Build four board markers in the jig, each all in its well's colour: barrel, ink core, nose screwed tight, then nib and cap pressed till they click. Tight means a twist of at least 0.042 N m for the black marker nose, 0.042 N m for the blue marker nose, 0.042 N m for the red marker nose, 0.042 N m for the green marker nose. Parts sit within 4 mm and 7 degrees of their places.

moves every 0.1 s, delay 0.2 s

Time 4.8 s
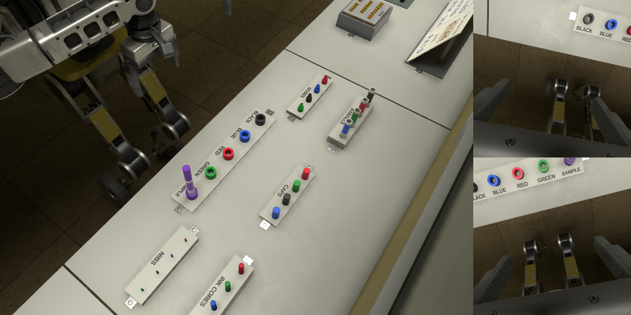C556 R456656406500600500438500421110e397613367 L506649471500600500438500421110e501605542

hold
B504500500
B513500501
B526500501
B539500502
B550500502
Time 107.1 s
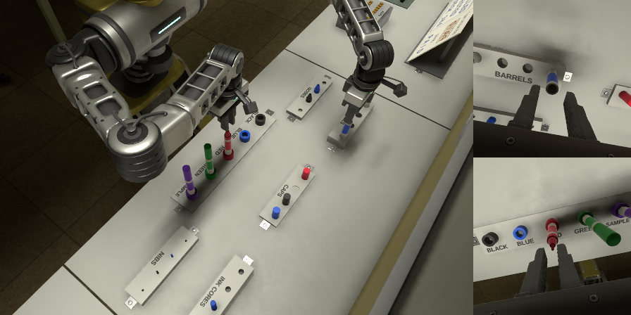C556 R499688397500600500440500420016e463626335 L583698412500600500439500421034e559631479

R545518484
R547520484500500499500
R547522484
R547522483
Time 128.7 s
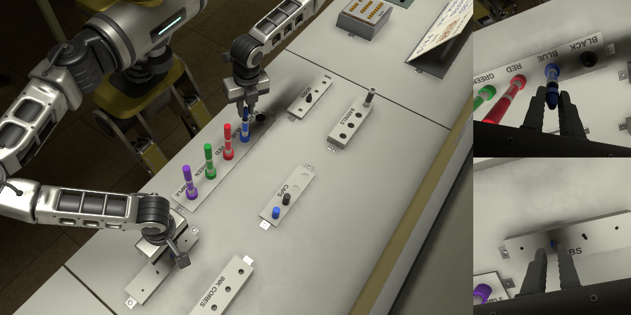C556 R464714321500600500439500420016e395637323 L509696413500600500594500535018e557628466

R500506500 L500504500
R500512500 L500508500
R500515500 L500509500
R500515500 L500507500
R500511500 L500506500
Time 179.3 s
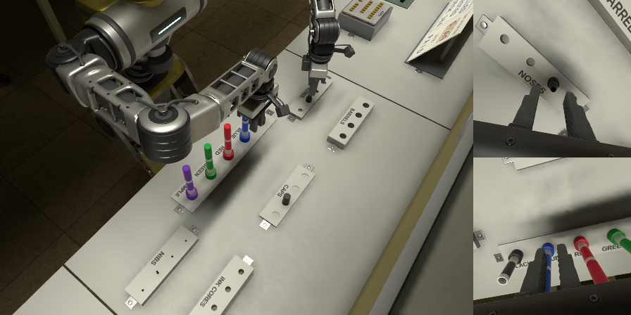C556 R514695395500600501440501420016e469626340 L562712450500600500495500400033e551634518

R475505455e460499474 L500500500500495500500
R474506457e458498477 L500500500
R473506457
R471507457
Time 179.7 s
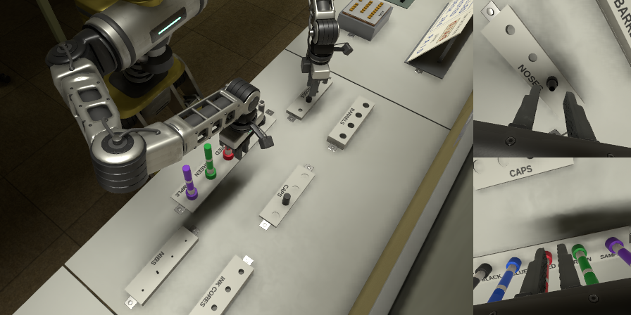C556 R503697375500600501440501420016e451626328 L562712450500600500505500400033e551634518

R470507458
R470508460
R470508460
R469509460
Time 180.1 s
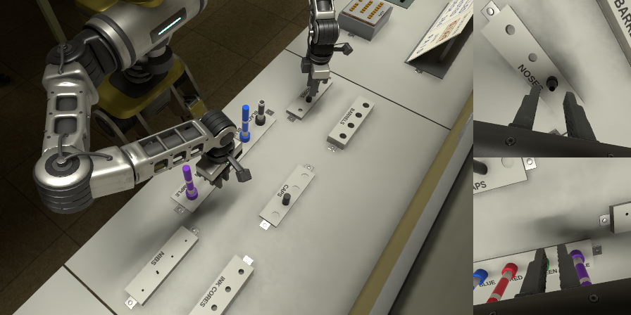C556 R491701357500600501440501420016e430629321 L562712450500600500504500400033e551634518

R468509460e454503500
R468509460
R469509460499501500500
R468511461
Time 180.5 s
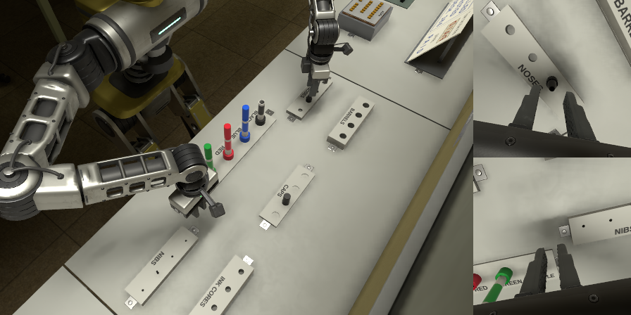C556 R477704339500600501440501420016e409631320 L562712450500600500504500400033e551634518

R468512462
R469512462
R473511466
R478511471
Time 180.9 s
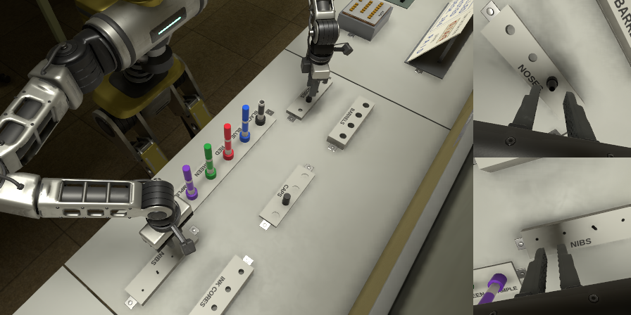C556 R463710321500600500439500421016e394635324 L562712450500600500504500400033e551634518

R485510479
R490508486
R495504493
hold
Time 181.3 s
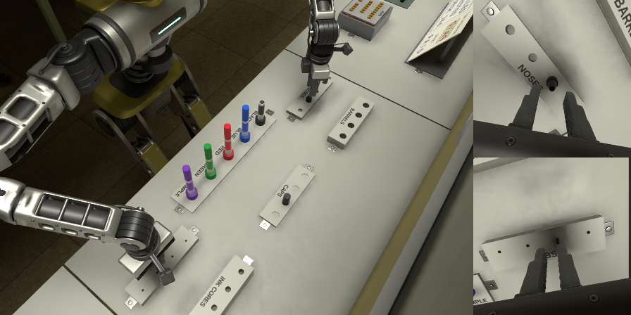C556 R456714312500600500439500421016e389636326 L562712450500600500504500400033e551634518

hold
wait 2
L500506500
L500512500
L500517500
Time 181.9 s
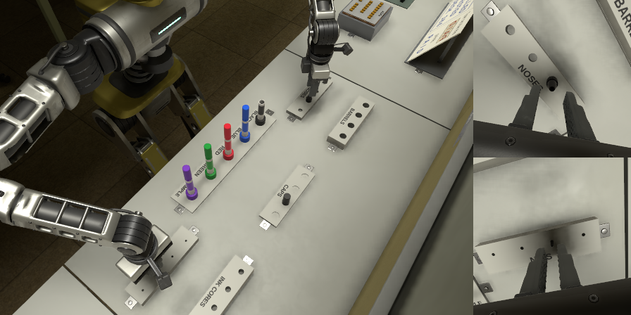C556 R456714311500600500439500421016e389636326 L562713450500600500504500400033e551634518

L500520500
L500518500
L500513500e503500495
R500501500 L500508500
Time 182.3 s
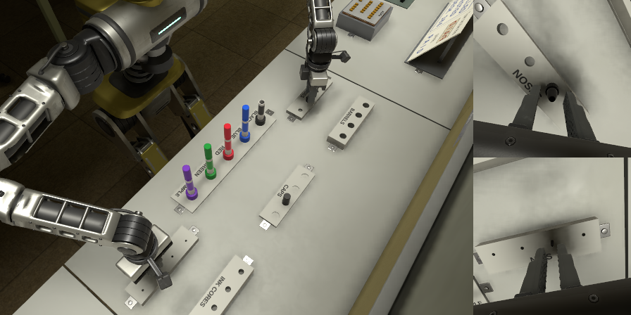C556 R456714311500600500439500421016e389636326 L562721450500600500504500400033e552637515

L500504500
R500500500
hold
L500500500500500500482
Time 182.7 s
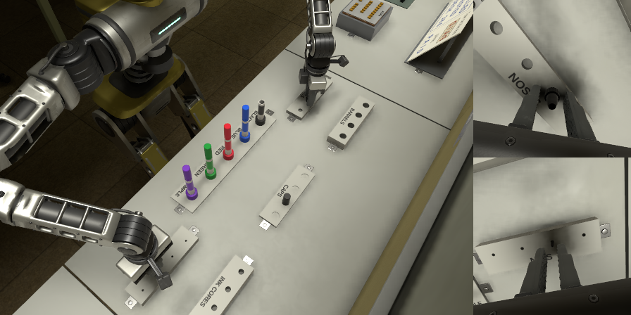C556 R456714311500600500439500421016e389636326 L562723450500600500504500400033e553636514

hold
hold
hold
hold
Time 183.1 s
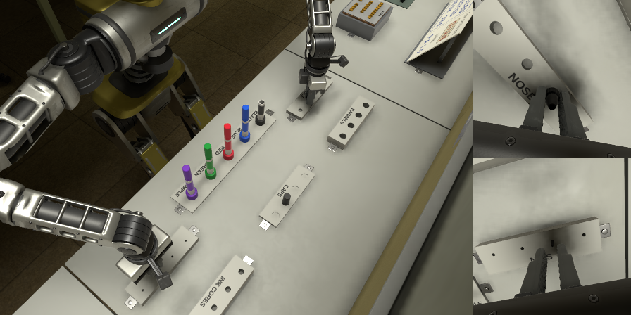C556 R456714311500600500439500421016e389636326 L562723450500600500504500400018e553636514

hold
L500496500
L500493500
L500489500
L500487500500499500500
L499487500500496500500
L497488498500493500500
